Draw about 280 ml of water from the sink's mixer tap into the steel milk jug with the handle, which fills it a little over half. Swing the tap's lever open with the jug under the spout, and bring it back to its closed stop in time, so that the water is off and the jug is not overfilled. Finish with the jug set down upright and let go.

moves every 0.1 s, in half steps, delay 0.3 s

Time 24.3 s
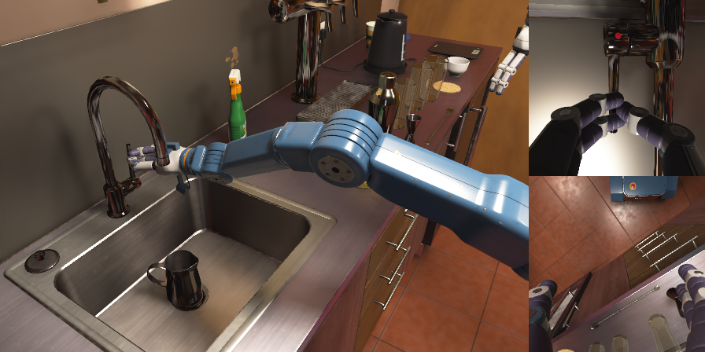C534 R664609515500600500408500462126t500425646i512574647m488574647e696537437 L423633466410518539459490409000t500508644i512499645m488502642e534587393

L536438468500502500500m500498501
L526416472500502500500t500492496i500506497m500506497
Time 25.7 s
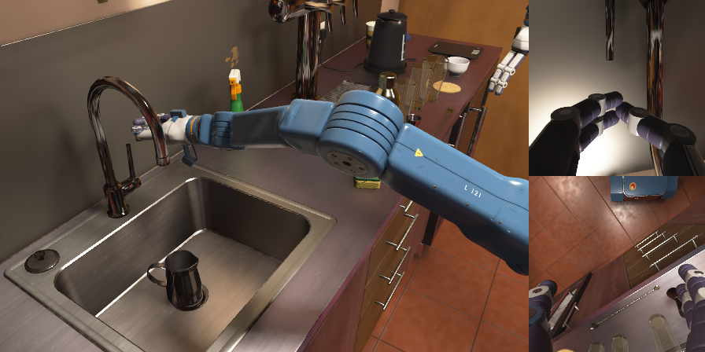C534 R663610516500600500408500462126t500425646i512574647m488574647e696537437 L430612463411518542456490411000t500508643i512498646m488496646e535572377

L464522509t500484491i500513493m500514493
L476518506498498499500t500492496i500507497m500507497
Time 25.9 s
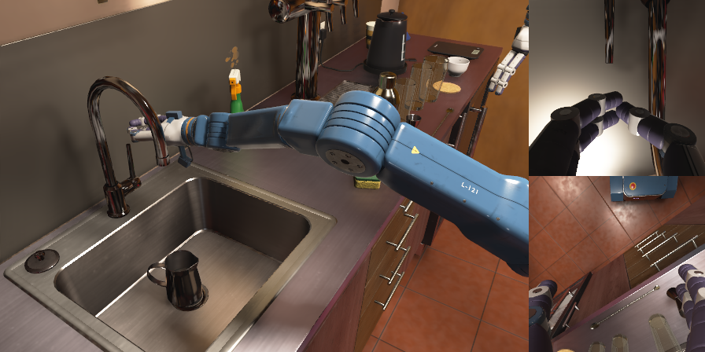C534 R663609516500600500408500462126t500425646i512574647m488574647e696537437 L425614465411518542456490411000t500507643i512498646m488497646e535576383

L487516501499498498500t500499500i500502499m500501499
L498516499499498498500t500504502i500498501m500497501
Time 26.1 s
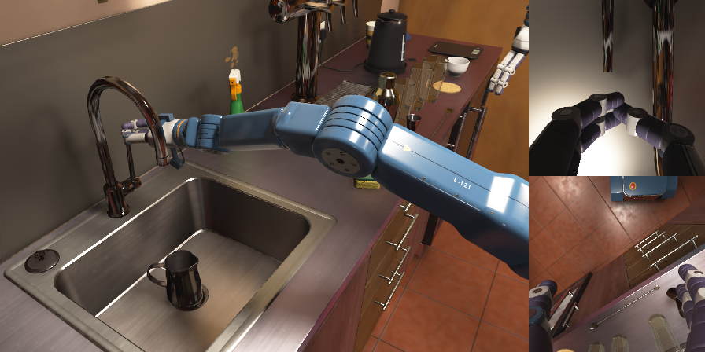C534 R663610516500600500408500462126t500425646i512574647m488574647e696537437 L421616467411518541457489411000t500504641i512500645m488499645e535579387

L510528492i500498501
L518540486
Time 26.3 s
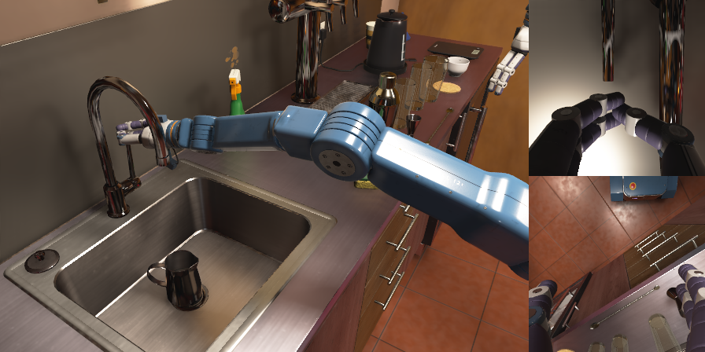C534 R663610516500600500408500462126t500425646i512574647m488574647e696537437 L418618469411519541457489410000t500504641i512500645m488499645e535584393

L520544481501500502500
L519538476
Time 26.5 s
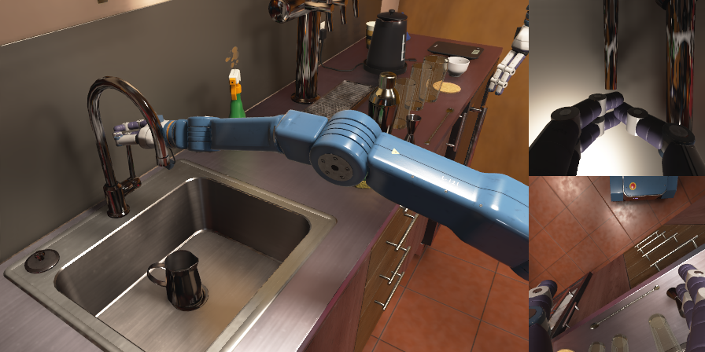C534 R663610516500600500408500462126t500425646i512574647m488574647e696537437 L416620471411520540457489410000t500506642i512498646m488497645e535589397

L525524468501498502500
L535506464501498502500m500501500
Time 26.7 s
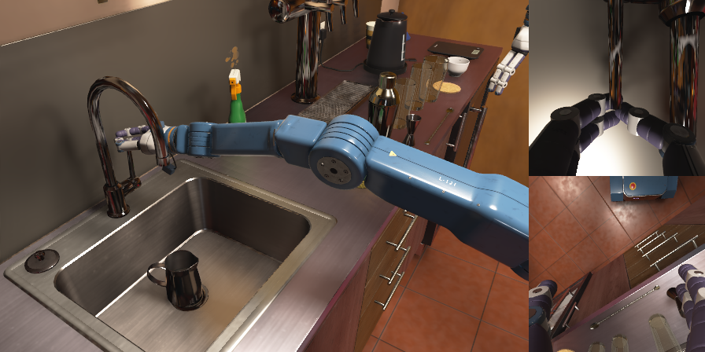C534 R663610516500600500408500462126t500425646i512574647m488574647e696537437 L416625471411520540457489410000t500507643i512498646m488497646e535592398

L539498463501498502500i500501499
L539498463t500491497i500513494m500507497
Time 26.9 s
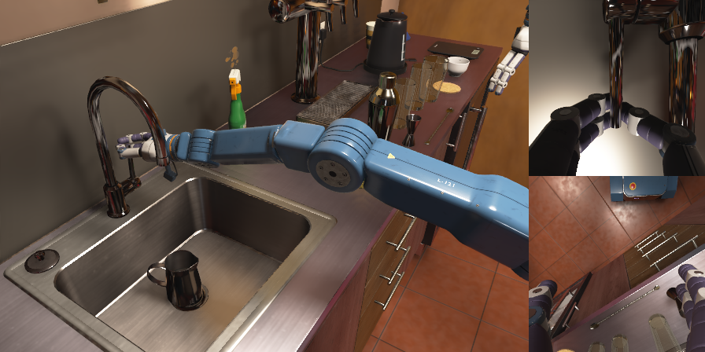C534 R663610516500600500408500462126t500425646i512574647m488574647e696537437 L416629470411520541457489410000t500507643i512498646m488497646e534593399

L536498468498496499500t500482492i500523488m500516492
L526498472t500478489i500527485m500519490
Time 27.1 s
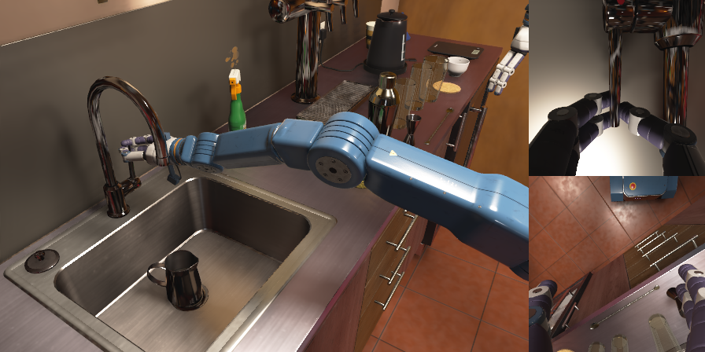C534 R663610516500600500408500462126t500425646i512574647m488574647e696537437 L419629469410518541457490410000t500509643i512491649m488495647e534589396

L520498479i500528484m500517491
Li500529484
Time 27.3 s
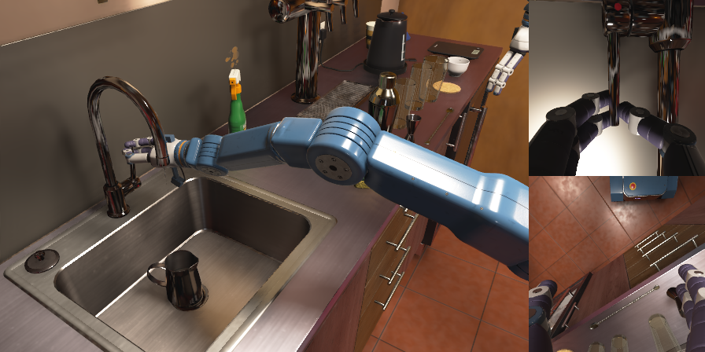C534 R663610516500600500408500462126t500425646i512574647m488574647e696537437 L422629467410517539459490410000t500507644i512489650m488496646e534585392

Lm500515492
hold
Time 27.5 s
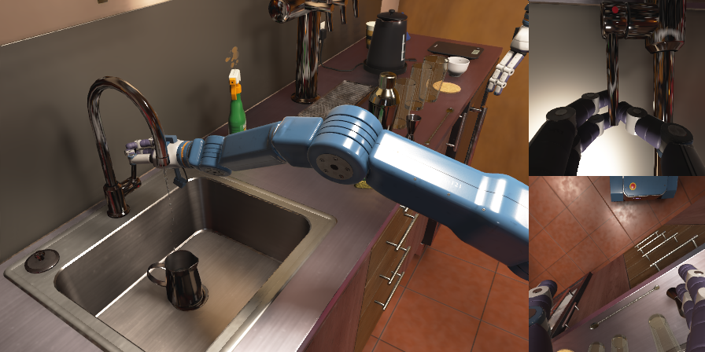C534 R663610516500600500408500462126t500425646i512574647m488574647e696537437 L422629466410517539459490409000t500506643i512489650m488497646e534584391

L515494483
L510482486498498499500t500480490
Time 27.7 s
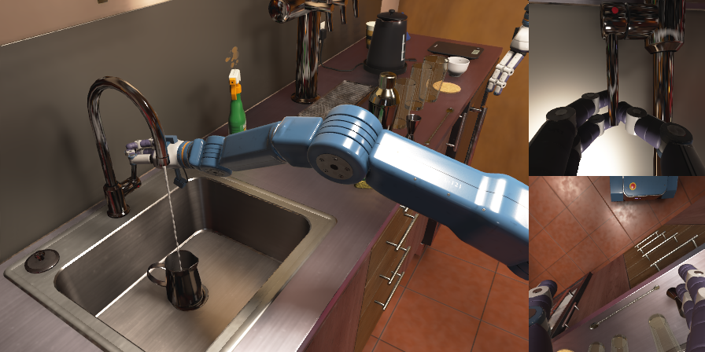C534 R663610516500600500408500462126t500425646i512574647m488574647e696537437 L422629466410517539459490409000t500506643i512490650m488497646e534584391

L507466489498496499500
L502448492500492500500
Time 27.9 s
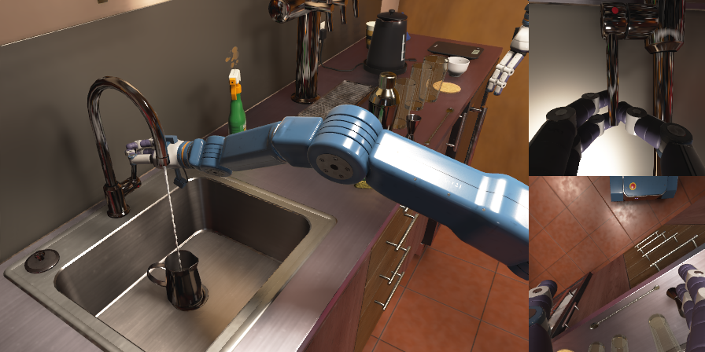C534 R663610516500600500408500462126t500425646i512574647m488574647e696537437 L422629466410517539459490409000t500505643i512490650m488497646e534584391

L502434492500492500500i500524486m500514492
L517440484498494499500t500483490i500515491
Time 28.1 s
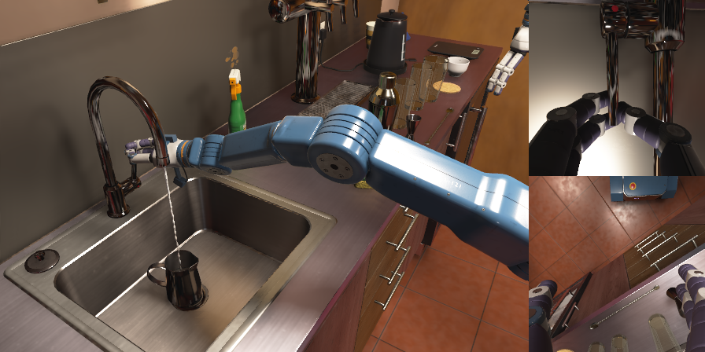C534 R663610516500600500408500462126t500425646i512574647m488574647e696537437 L422628467409518538460490409000t500503643i512493648m488499645e534584392

L526460474498494499500t500484491i500512493m500513493
L533484463
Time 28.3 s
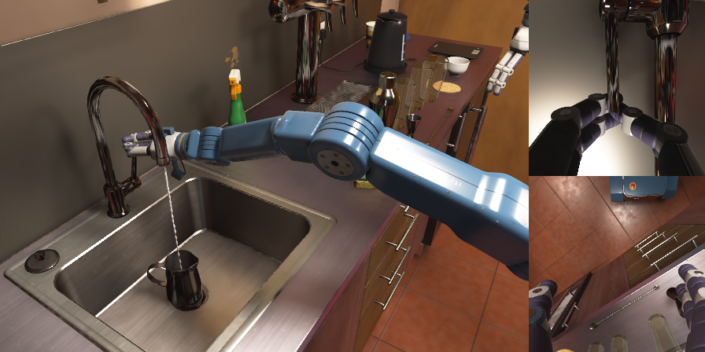C534 R663610516500600500408500462126t500425646i512574647m488574647e696537437 L421623467408518536462490408000t500501643i512499645m488499645e535584393

L543500458
L544516460
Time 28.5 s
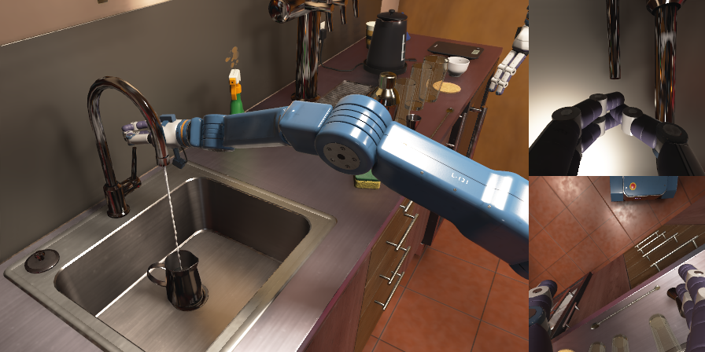C534 R664609516500600500408500462126t500425646i512574647m488574647e696537437 L423617467408518535463489408000t500501643i512499645m488499645e536581393

L535530464499498502500
L519546474
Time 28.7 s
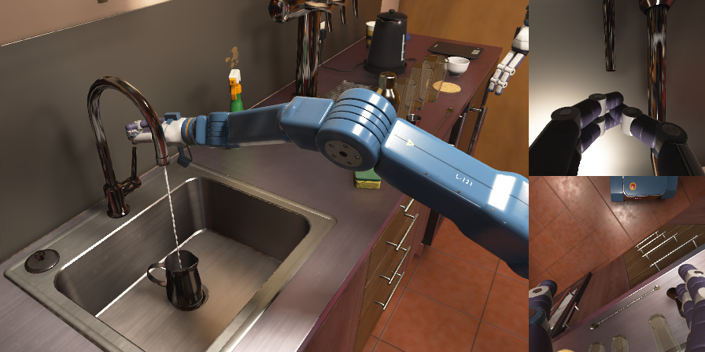C534 R663610516500600500408500462126t500425646i512574647m488574647e696537437 L426616464408518534464489407000t500501643i512499646m488498645e536577388

L506554485500500500500t500491494i500509495m500509495
L500558492t500496498i500504498m500504498
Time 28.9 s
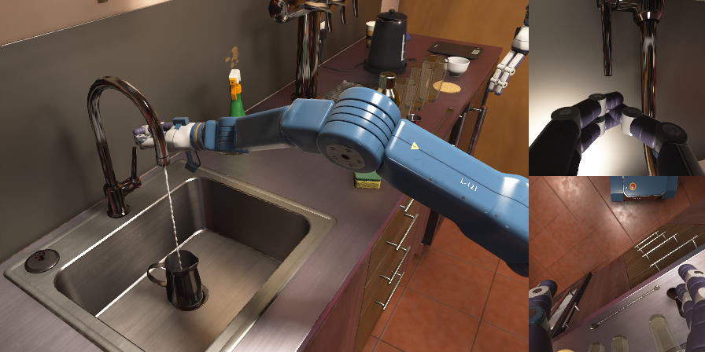C534 R663609516500600500408500462126t500425646i512574647m488574647e696537437 L431618461408518533464490407000t500501643i512499646m488498645e536574383

L498554493t500502501i500500499m500501500
L490538499t500503501i500499500m500499500
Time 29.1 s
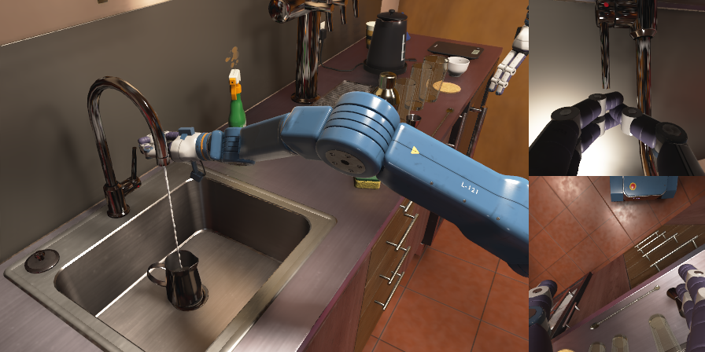C534 R663609516500600500408500462126t500425646i512574647m488574647e696537437 L432623460407517533465489407000t500501643i512499646m488498645e535575381

L480520505
L482504505
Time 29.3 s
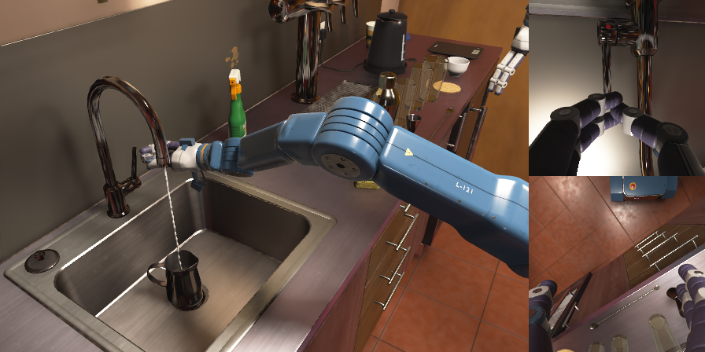C534 R663610516500600500408500462126t500425646i512574647m488574647e696537437 L432630460408518534464490407000t500502643i512497646m488497646e534577382

L485496502
L481492503500502500500
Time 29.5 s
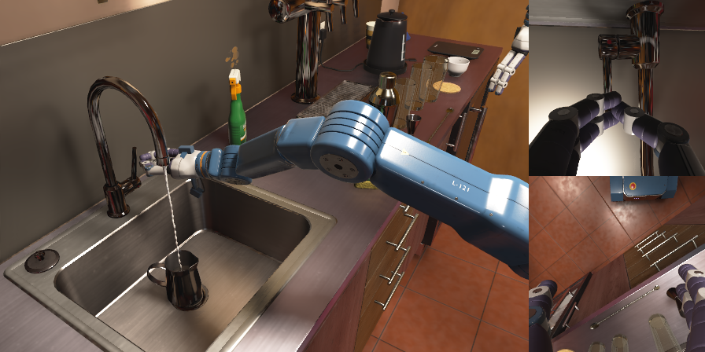C534 R663609516500600500408500462126t500425646i512574647m488574647e696537437 L430634461407518534464490407000t500504643i512496646m488496646e533580386

L474490505m500499501
L467488508499502502500
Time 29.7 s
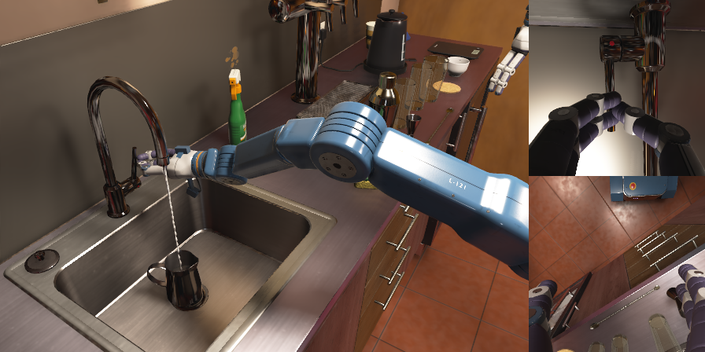C534 R663610516500600500408500462126t500425646i512574647m488574647e696537437 L428634463408518534464490407000t500504643i512496646m488496646e534582389

L469492506498502499500m500496503
L479494502498502499500t500500499m500495503
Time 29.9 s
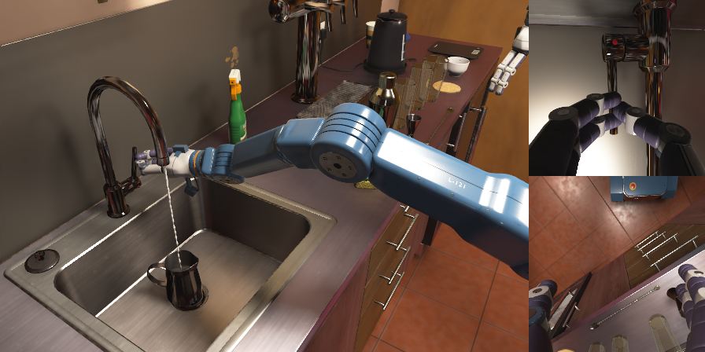C534 R664609515500600500408500462126t500425646i512574647m488574647e696537437 L427634464408518535463490408000t500505644i512496646m488499643e534583391

L487496494
Lt500499499
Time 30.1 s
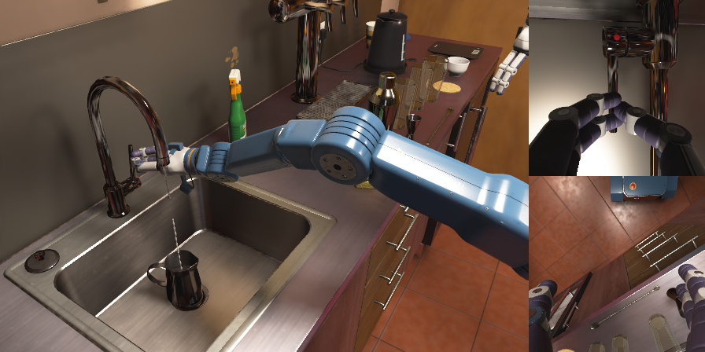C534 R664609515500600500408500462126t500425646i512574647m488574647e696537437 L424633466408517536462490408000t500506644i512496646m488501643e534586394

Lt500499500m500492505
L490498491
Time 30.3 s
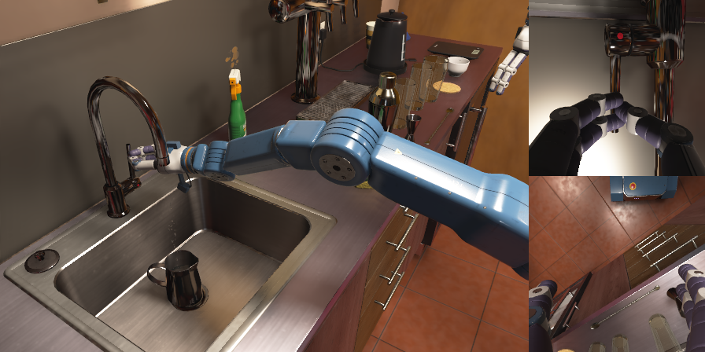C534 R664609515500600500408500462126t500425646i512574647m488574647e696537437 L423633467409518537461490409000t500507644i512499645m488502642e534587395

Lt500499500m500491505
Lt500499500i500497502m500490505
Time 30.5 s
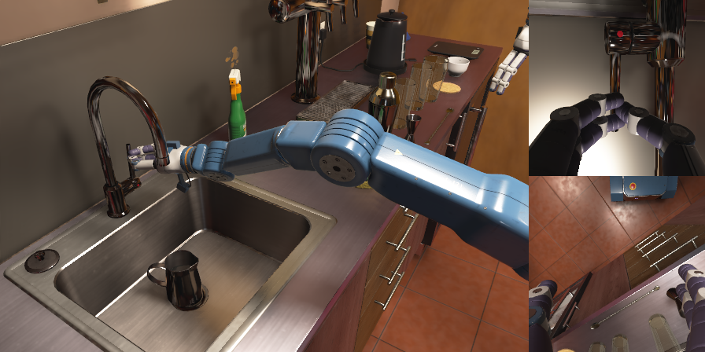C534 R664609515500600500408500462126t500425646i512574647m488574647e696537437 L423633467409518538460490409000t500508644i512499645m488503641e534588395

L504500486t500511502i500486504m500479507
L521494483t500531503i500466505m500464508
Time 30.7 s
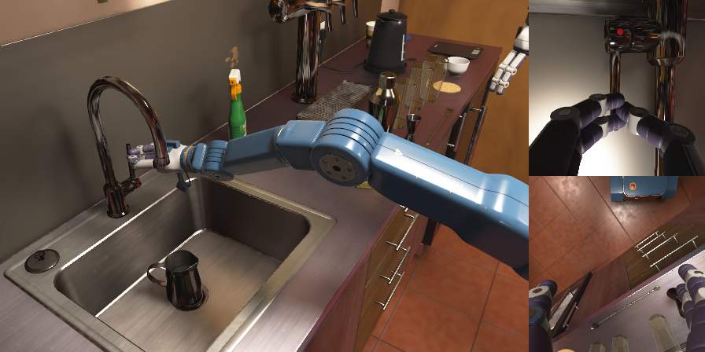C534 R664609515500600500408500462126t500425646i512574647m488574647e696537437 L423633467409517538461490409000t500508644i512500644m488503641e534588395

L545486479t500542501i500455502m500453506
L567472475t500534499m500464502
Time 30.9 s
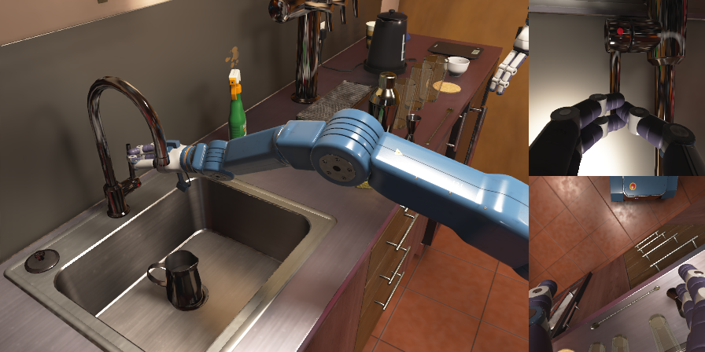C534 R664609515500600500408500462126t500425646i512574647m488574647e696537437 L423632467409517537461490409000t500508644i512499645m488503642e534588395

L582454474500500500500t500518498i500479498m500475498
L586442480i500491498m500488498
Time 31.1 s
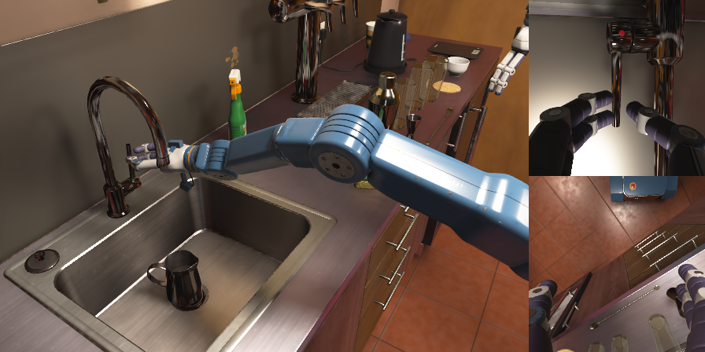C534 R663610516500600500408500462126t500425646i512574647m488574647e696537437 L426632467409518537461490409028t500526647i512480649m488482648e534585393

L582438487t500501500
L579436492m500499499
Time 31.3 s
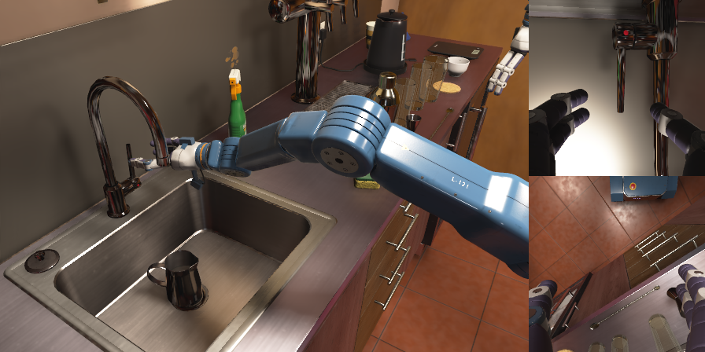C534 R663610516500600500408500462126t500425646i512574647m488574647e696537437 L434629465409518537461490409073t500548646i512457648m488459649e535579387

L574436495t500499500
L568440494
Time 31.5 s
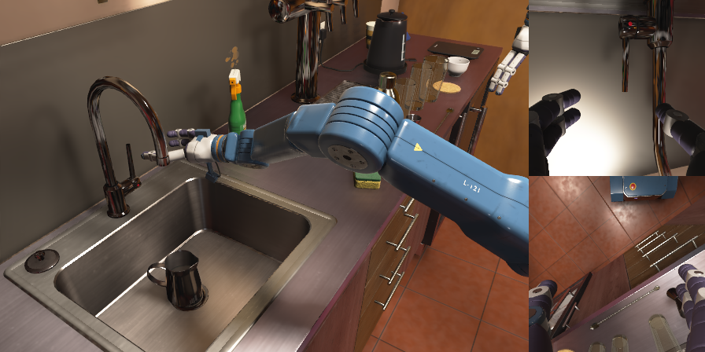C534 R663609515500600500408500462126t500425646i512574647m488574647e696537437 L445621464409518538460490409083t500551645i512452647m488450647e536570378

L554452492t500499500
L536468489
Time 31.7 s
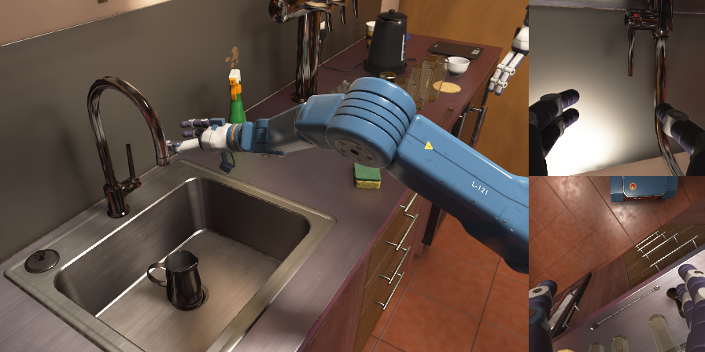C534 R663610516500600500408500462126t500425646i512574647m488574647e696537437 L451617465409518538460490409083t500551645i512452647m488451647e538568376

L517484492t500499500m500501500
L504492493
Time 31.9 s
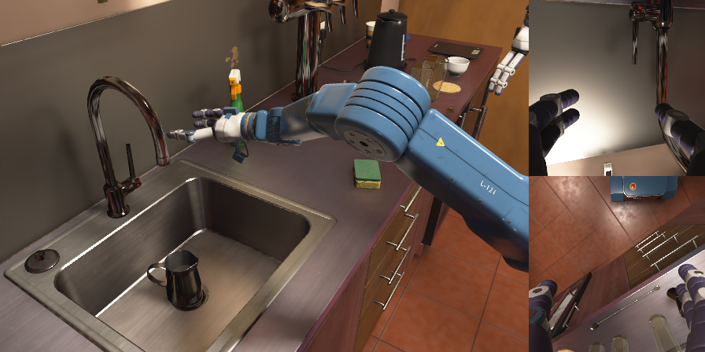C534 R663610516500600500408500462126t500425646i512574647m488574647e696537437 L458611465409518537460490409082t500551645i512452647m488451647e540563373

Lt500499500
hold
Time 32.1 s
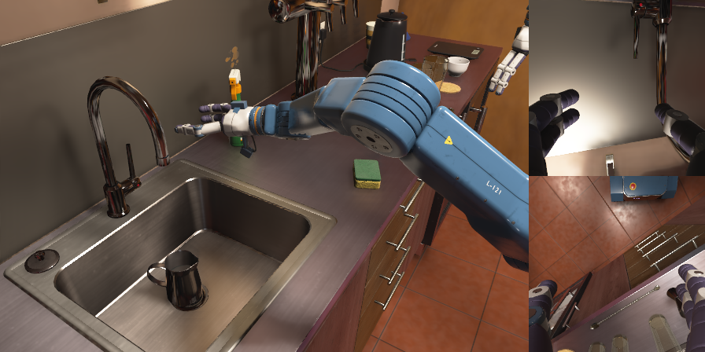C534 R663609516500600500408500462126t500425646i512574647m488574647e696537437 L461608465409518537460490409082t500550645i512452647m488451647e542560371

hold
hold
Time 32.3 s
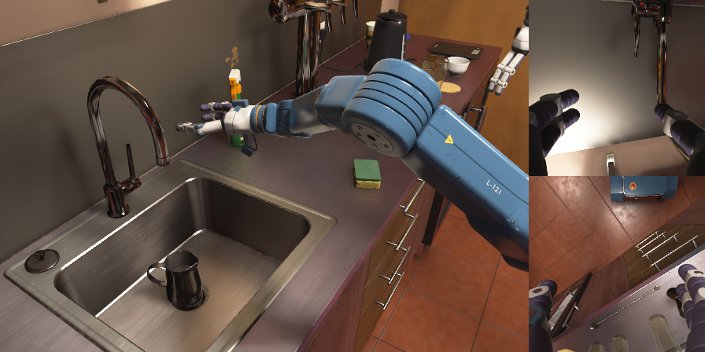C534 R663610516500600500408500462126t500425646i512574647m488574647e696537437 L461608465409518537460490409081t500550645i512452647m488451647e542560371

L499498489
hold
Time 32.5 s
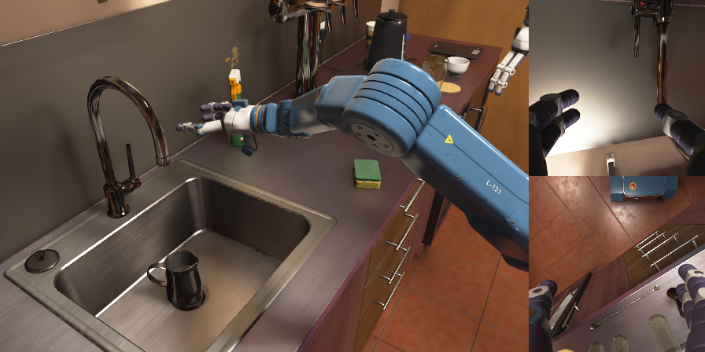C534 R663610516500600500408500462126t500425646i512574647m488574647e696537437 L461608465409518537460490409081t500550645i512452647m488451647e542560371

hold
L501498490
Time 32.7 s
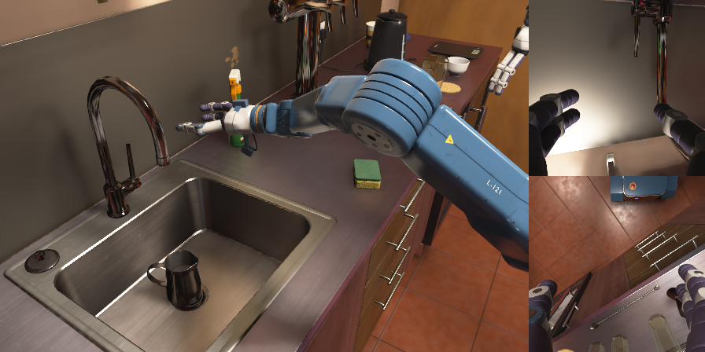C534 R663610516500600500408500462126t500425646i512574647m488574647e696537437 L461608465409518537460490409081t500550645i512452647m488452647e542560371

hold
hold
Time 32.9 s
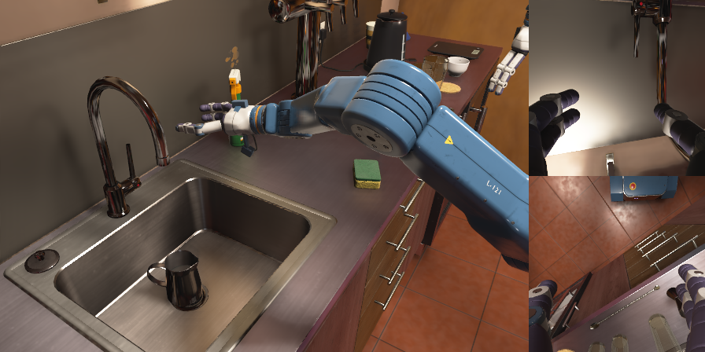C534 R663610516500600500408500462126t500425646i512574647m488574647e696537437 L461608465409518537460490409081t500550645i512452647m488452647e542560371

hold
hold
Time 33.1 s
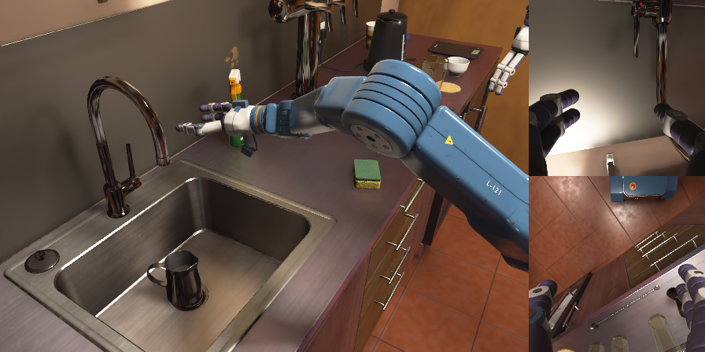C534 R663610516500600500408500462126t500425646i512574647m488574647e696537437 L461608465409518537460490409081t500550645i512452647m488452647e542560371

hold
hold
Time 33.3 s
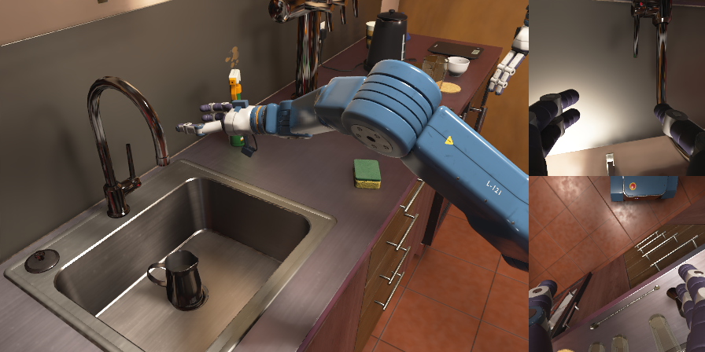C534 R663610516500600500408500462126t500425646i512574647m488574647e696537437 L461608465409518537460490409081t500550645i512452647m488452647e542560371

hold
hold
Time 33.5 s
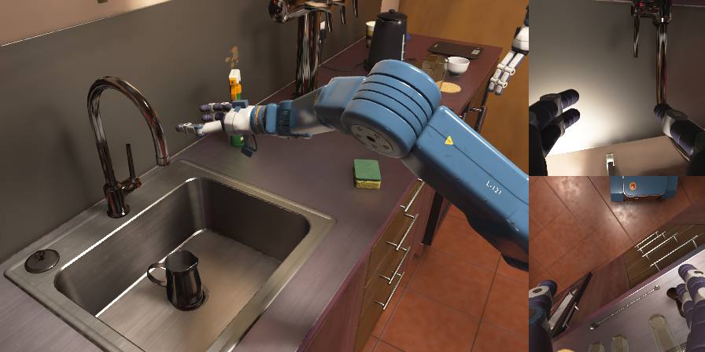C534 R663610516500600500408500462126t500425646i512574647m488574647e696537437 L461608465409518537460490409081t500550645i512452647m488452647e542560371

hold
hold
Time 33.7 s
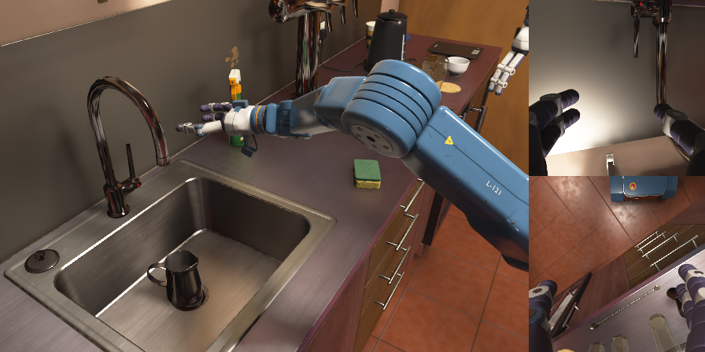C534 R663610516500600500408500462126t500425646i512574647m488574647e696537437 L461608465409518537460490409081t500550645i512452647m488452647e542560371

hold
hold
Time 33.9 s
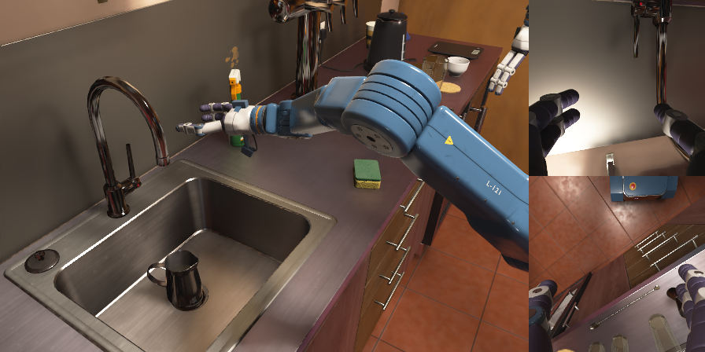C534 R663610516500600500408500462126t500425646i512574647m488574647e696537437 L461608465409518537460490409081t500550645i512452647m488452647e542560371

hold
hold
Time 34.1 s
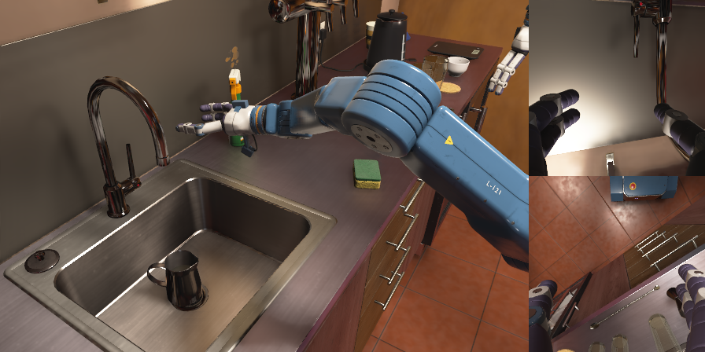C534 R663610516500600500408500462126t500425646i512574647m488574647e696537437 L461608465409518537460490409081t500550645i512452647m488452647e542560371

hold
hold
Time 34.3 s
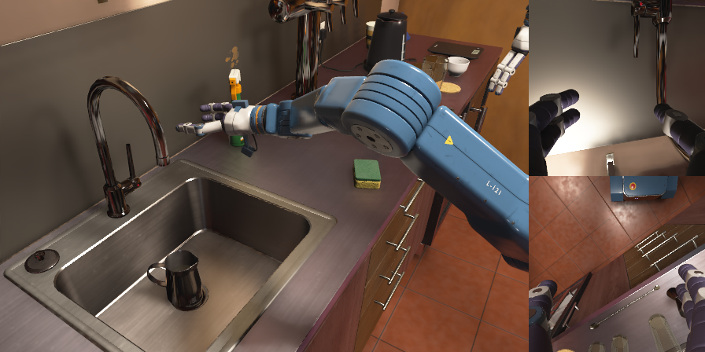C534 R663610516500600500408500462126t500425646i512574647m488574647e696537437 L461608465409518537460490409081t500550645i512452647m488452647e542560371

done
